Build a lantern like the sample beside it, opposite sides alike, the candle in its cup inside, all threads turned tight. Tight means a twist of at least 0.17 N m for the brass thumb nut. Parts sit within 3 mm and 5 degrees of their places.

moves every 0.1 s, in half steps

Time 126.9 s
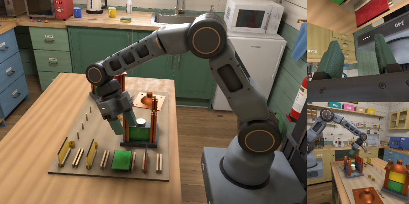C531 R488628410547583471553500585055e540547407

R509570484483438470540
R508574491488440466535
R507570496491442467500
R506554498495454474500
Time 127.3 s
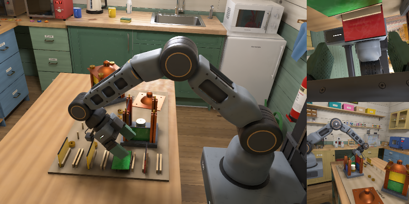C531 R490643408575566492511500599091e523562404

R504538499499468484500
R502518499499486492500
R500506500499496498500
R500500500
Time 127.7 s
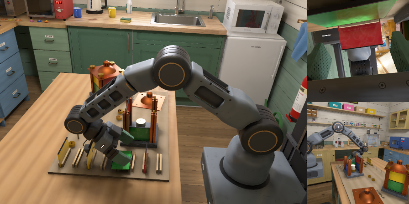C531 R490647408579562500501500600094e519568401

hold
hold
hold
R500514500
R500528500
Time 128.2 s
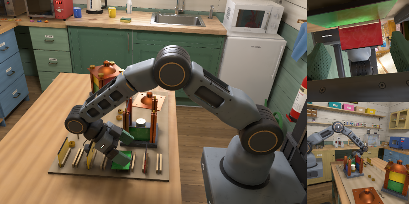C531 R490648408579562499501500600094e519568401

R500532500
R500532500
R500530500501500502500
R500526500
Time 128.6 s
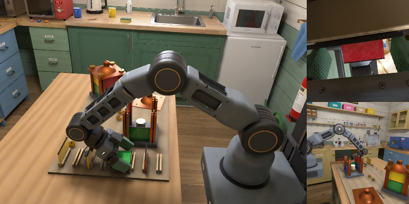C531 R490655408578562500501500600094e516572402

R500516500
hold
hold
R500498500500500500460
